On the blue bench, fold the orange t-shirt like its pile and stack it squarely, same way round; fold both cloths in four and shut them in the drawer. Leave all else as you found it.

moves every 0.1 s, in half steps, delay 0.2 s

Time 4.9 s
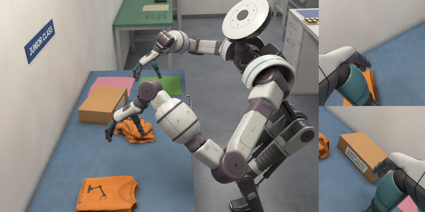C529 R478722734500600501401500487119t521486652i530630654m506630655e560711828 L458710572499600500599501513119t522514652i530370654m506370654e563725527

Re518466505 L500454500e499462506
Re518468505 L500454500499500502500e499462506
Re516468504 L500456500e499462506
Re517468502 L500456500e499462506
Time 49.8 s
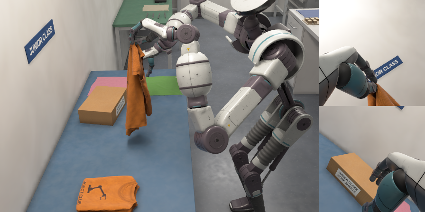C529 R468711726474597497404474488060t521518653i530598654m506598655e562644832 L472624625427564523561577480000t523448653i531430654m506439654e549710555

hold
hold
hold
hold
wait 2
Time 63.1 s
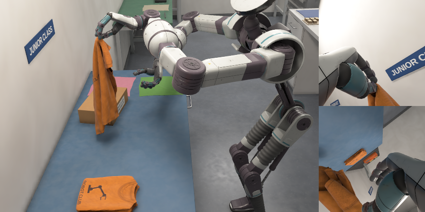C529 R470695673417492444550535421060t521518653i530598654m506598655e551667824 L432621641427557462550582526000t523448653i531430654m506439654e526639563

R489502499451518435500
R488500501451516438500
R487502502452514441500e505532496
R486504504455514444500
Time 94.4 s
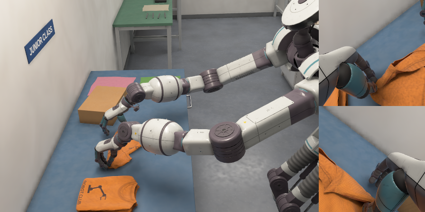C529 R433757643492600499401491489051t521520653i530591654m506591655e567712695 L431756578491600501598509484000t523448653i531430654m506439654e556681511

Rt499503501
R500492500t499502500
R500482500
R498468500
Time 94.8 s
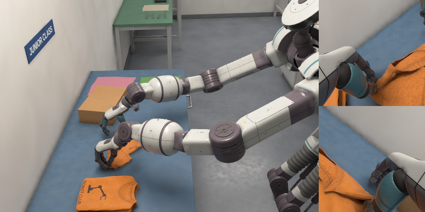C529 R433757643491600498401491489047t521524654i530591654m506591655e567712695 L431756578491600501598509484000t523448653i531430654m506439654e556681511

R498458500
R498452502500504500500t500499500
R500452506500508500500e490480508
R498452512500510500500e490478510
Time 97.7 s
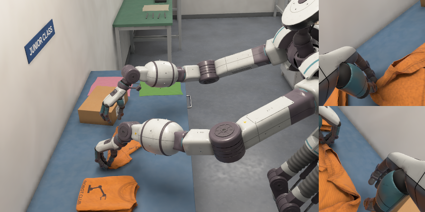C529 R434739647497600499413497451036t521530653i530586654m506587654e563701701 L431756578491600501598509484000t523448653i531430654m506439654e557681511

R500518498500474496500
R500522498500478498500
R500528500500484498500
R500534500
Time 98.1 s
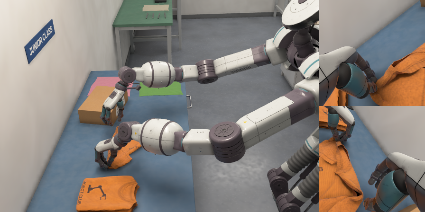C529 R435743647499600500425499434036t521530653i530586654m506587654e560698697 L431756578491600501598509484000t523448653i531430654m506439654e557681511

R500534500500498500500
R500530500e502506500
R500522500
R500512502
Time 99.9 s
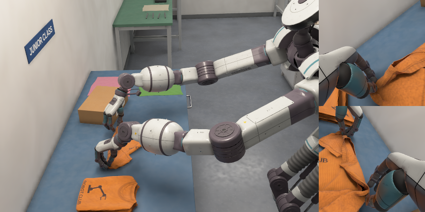C529 R435752647500600500427500431016t522539653i530576655m506574654e560700695 L431756578491600501598509484000t523448653i531430654m506439654e557681511

Rt500504500i500495500m500495500
Rt499504500i500495500m500495500
Rt499504500i500495500m500495500
Rt500504500i500495500m500495500
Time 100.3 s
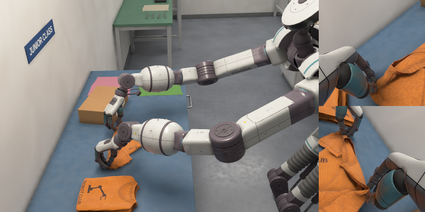C529 R435752647500600500427500431005t522544653i530570655m506568655e560700695 L431756578491600501598509484000t523448653i531430654m506439654e557681511

Rt500505500i500494500m500495500
Rt500505500i500494500m500495500
Rt500505500i500494499
Rt500506500
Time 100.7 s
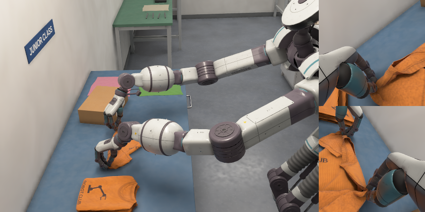C529 R435752647500600500427500431000t521547653i530566655m506563655e560700695 L431756578491600501598509484000t523448653i531430654m506439654e557681511

Rt501504500
Rt502511496i499491497m500497498
Rt503521492i499485494m501494496
Rt504528488i498482492m501491495
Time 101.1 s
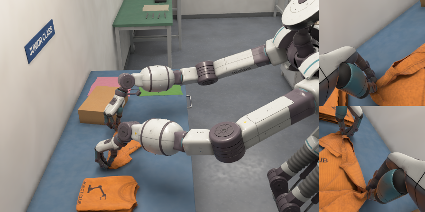C529 R435752647500600500427500431000t521550654i530562655m506561655e560700695 L431756578491600501598509484000t523448653i531430654m506439654e557681511

hold
Rt504526489
Ri494487494
hold
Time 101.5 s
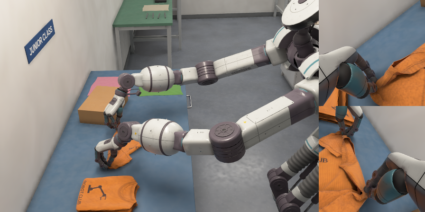C529 R435752647500600500427500431000t520554653i535557653m506560654e560700695 L431756578491600501598509484000t523448653i531430654m506439654e557681511

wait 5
R500492498498502502500
R502482496498506504500
R504472496496508506500
R506466494494510506500
R504464496492514506500
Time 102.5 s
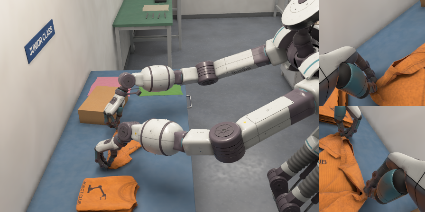C529 R435750647498600499426498433000t520554652i535557653m506560654e561701696 L431756578491600501598509484000t523448653i531430654m506439654e557681511

R504464494492514508500
R504468494494512508500
R504472494494510506500t501497501i495507501m500504500
R502476496496506504500i495508502
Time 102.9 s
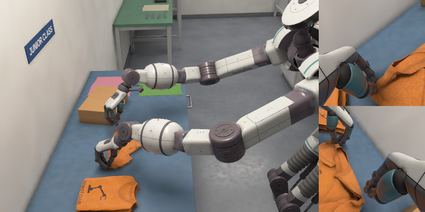C529 R435742645492600494420490441000t520554652i535557653m506560654e565704702 L431756578491600501598509484000t523448653i531430654m506439654e557681511

R502484496498504504500t500497500m499504500
Rt501500500i499501500m499501500
hold
Rt501503499i500498499m500499500
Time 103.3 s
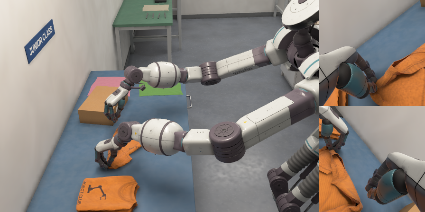C529 R436737645488599493418486445000t519552653i531565655m505565654e566705704 L431756578491600501598509484000t523448653i531430654m506439654e557681511

Rt501502499
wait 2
R512502498500496498500
R524506494502490498500t501499500i500501500m500502500
R538510492504482496500t501491501i501511502m500508501
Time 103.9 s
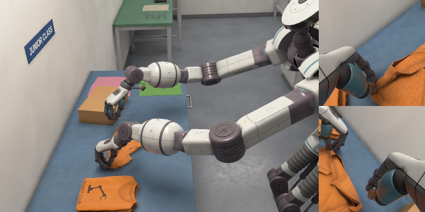C529 R437737644489599492418487444000t519552652i531564655m505564654e566705704 L431756578491600501598509484000t523448653i531430654m506439654e557681511

R550512488506476494500t501483501i501511500m500514500
R554512488506474494500t501483500i499516500m501512499
R556512486506474494500t501489500i499511499m501511499e510502520
R556514486506474492500i499507500
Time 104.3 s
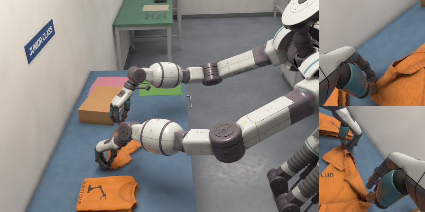C529 R445739642492600494426490433013t520541653i532574655m505574655e568707707 L431756578491600501598509484000t523448653i531430654m506439654e557681511

R556512486506474492500i499502500m500504501
R550512488504476492500
R544510490504480494500
R534508492504484496500
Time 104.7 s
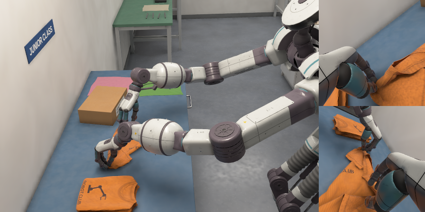C529 R458742639497600498441497420029t521533653i530583655m506582655e571709711 L431756578491600501598509484000t523448653i531430654m506439654e557681511

R522506494502488496500
R510502496
R504500498500498498500
hold
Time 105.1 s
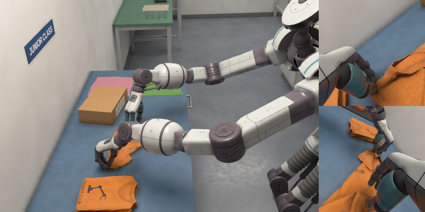C529 R463743638499600499448499415029t521533653i530582655m506583655e572709712 L431756578491600501598509484000t523448653i531430654m506439654e557681511

hold
R500510500
R500520500
R500532500
R498538500
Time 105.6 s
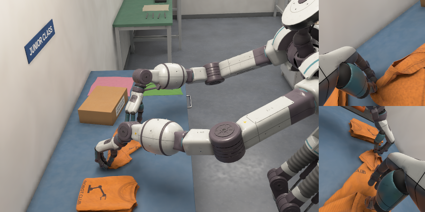C529 R463744638500600500448500415029t521533653i530582655m506583655e572709712 L431756578491600501598509484000t523448653i531430654m506439654e557681511

R500540500
R500532500
R500524500
R500516500
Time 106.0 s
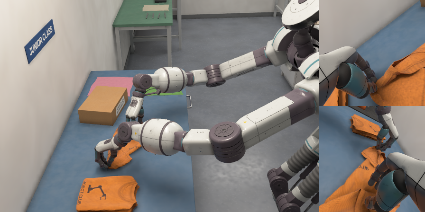C529 R463752638500600500448500415029t521533653i530582655m506583655e574713710 L431756578491600501598509484000t523448653i531430654m506439654e557681511

R500510500
hold
hold
hold
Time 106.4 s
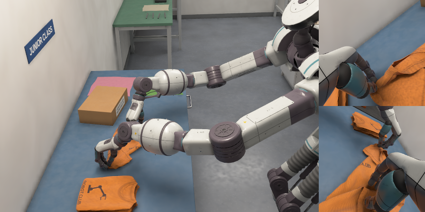C529 R463755638500600500448500415029t521533653i530582655m506583655e574714710 L431756578491600501598509484000t523448653i531430654m506439654e557681511

Rt500504500i500495500m500496500
Rt500505500i500494500m500494500
Rt500505500i500494500
Rt500504500i500493500m500494500
Rt500504500i500494500m500494500
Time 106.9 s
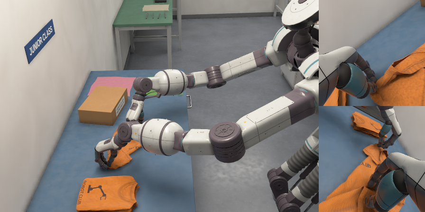C529 R463755638500600500448500415021t521537653i530578655m506578655e574714710 L431756578491600501598509484000t523448653i531430654m506439654e557681511

Rt500504500i500493499m500494499
Rt500504500i500493499m500494499
Rt500504500i500494500m500495500
Rt500504500i500496500m500496500
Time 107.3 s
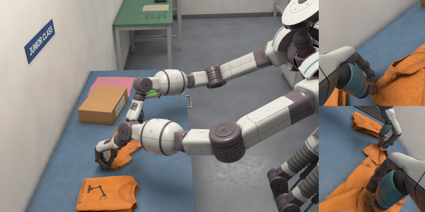C529 R463755638500600500448500415009t521541653i530570655m506571654e574714710 L431756578491600501598509484000t523448653i531430654m506439654e557681511

Rt500504500i500495500m500495500
Rt500505500i500494499m500495500
Rt500505500m500495500
Rt500505500m500496500
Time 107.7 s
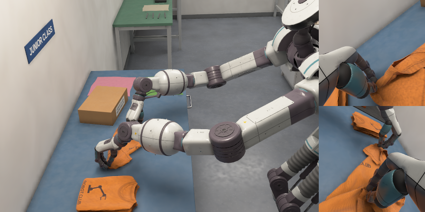C529 R463755638500600500448500415000t521546653i530564655m506566654e574714710 L431756578491600501598509484000t523448653i531430654m506439654e557681511

Rt500506500
Rt500507499
Rt500504499i500498500
Rt501513495i499491497m500496498
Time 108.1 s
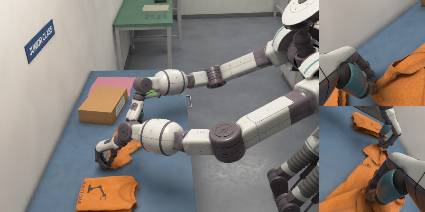C529 R463755638500600500448500415000t521549654i530564655m506561655e574714710 L431756578491600501598509484000t523448653i531430654m506439654e557681511

R502496498t502522492i499484494m501493497
R504488494500502500500t504528488i499480491m501491495
R508478492500506500500
R512468488500508500500t504527489i499482492
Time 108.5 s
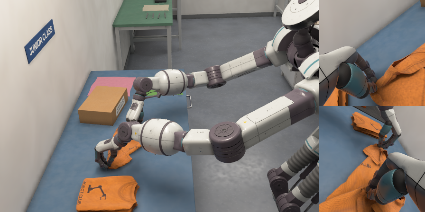C529 R464754637500600500447500415000t520551653i529562655m506559654e574714710 L431756578491600501598509484000t523448653i531430654m506439654e557681511

R512466488500508500500
R512468488500508500500
R510474490
R506482494500504498500t500498500i495504500m500505500
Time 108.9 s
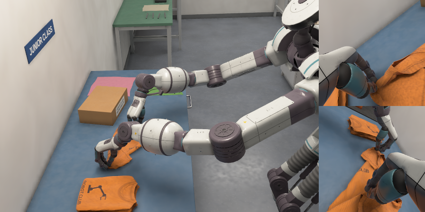C529 R466748635500600500443499418000t521553653i534560654m506559654e574713711 L431756578491600501598509484000t523448653i531430654m506439654e557681511

R502488496m500505501
R502496498500502500500
Rt502508498i498495498m500499500
Rt502505499i500496499m500499499
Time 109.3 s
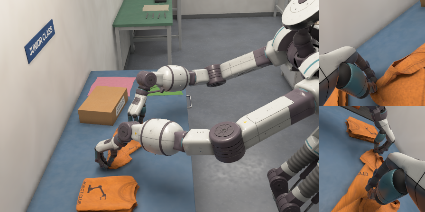C529 R467745634500600500441500419000t520552653i531565655m506563654e574712712 L431756578491600501598509484000t523448653i531430654m506439654e557681511

Rt502502499i500498499m500499499
Rt501500500i500499500m500500499
hold
Rt501502499i500498499
R498500502500504500500t501498500i500503500m500504501
R498500504500510500500t501485501i500513502m500516502
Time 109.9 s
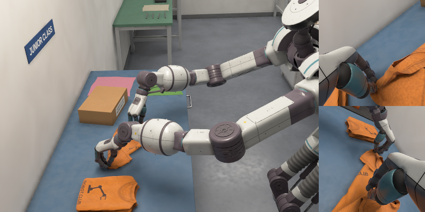C529 R467745634500600500441500420000t520552653i530565655m506564654e575713712 L431756578491600501598509484000t523448653i531430654m506439654e557681511

R498500508500516500500t501477501i501522501m500521501e506500512
R500502510500522500500t501476500i500518500m500516499
R498502510500524500500t500485499i500516499m500513499
R498504508500526500500i499507499
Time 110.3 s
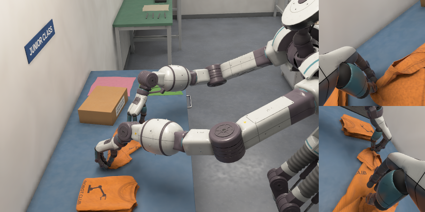C529 R467745635500600500434500425024t521536654i531580656m506581655e575713713 L431756578491600501598509484000t523448653i531430654m506439654e557681511

R498504508500526500500t501499500
R498506508500526500500
R498506508502526500500
R498508508502526500500
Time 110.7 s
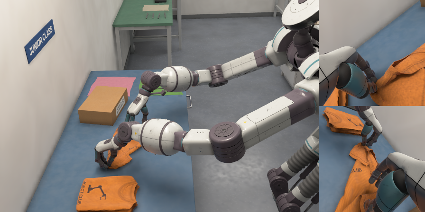C529 R466746637500600499419500441044t521526653i530590655m506590654e578715715 L431756578491600501598509484000t523448653i531430654m506439654e557681511

R498510506500524502500
R498510504500524502500
R498510504500526500500
R498512502502526500500
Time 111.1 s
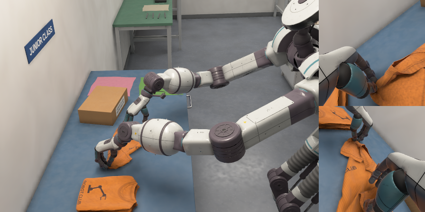C529 R466747638500600499410500457044t522526653i530590655m506590654e580718715 L431756578491600501598509484000t523448653i531430654m506439654e557681511

R498520500502520500500
R498528500500516500500
R498532502500512500500
R498530502502508500500
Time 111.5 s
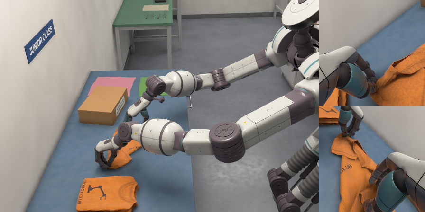C529 R465751639500600499404500471044t522526653i530590655m506590654e581721713 L431756578491600501598509484000t523448653i531430654m506439654e557681511

R500524500502504500500
R500516500500504502500
R500508500
hold
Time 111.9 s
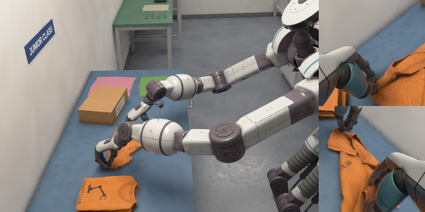C529 R465757639500600500403500476044t522526653i530590655m506590654e582723711 L431756578491600501598509484000t523448653i531430654m506439654e557681511

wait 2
Rt500503500i500496500m500497500
R500502500t500505500i500494500m500495500
Rt500505500i500494500
Rt500504500i500494500m500495500
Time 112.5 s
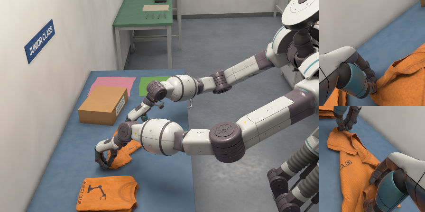C529 R465757639500600500403500476043t522527653i530590655m506590654e582723711 L431756578491600501598509484000t523448653i531430654m506439654e557681511

Rt500504500i500494500m500495500
Ri500494500m500495500
Rt500504500i500494500m500495500
Rt500504500i500494500m500495500
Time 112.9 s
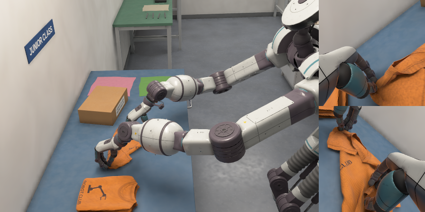C529 R465757639500600500403500476029t522533653i530581655m506583654e582723711 L431756578491600501598509484000t523448653i531430654m506439654e557681511

Rt499504500i500494500m500495500
Rt499504500i500494500m500495500
Rt500504500i500493500m500495500
Rt500505500i500493499m500495500
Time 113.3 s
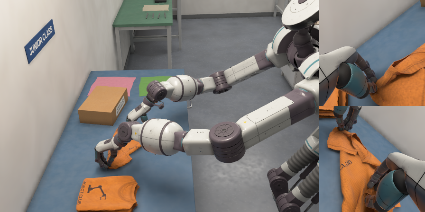C529 R465757639500600500403500476018t522537653i530574655m506577654e582723711 L431756578491600501598509484000t523448653i531430654m506439654e557681511

Rt500505500i500493499m500495500
Rt500505500i500494500m500495500
Rt500505500i500495500m500495500
Rt500505500i500495499m500495500
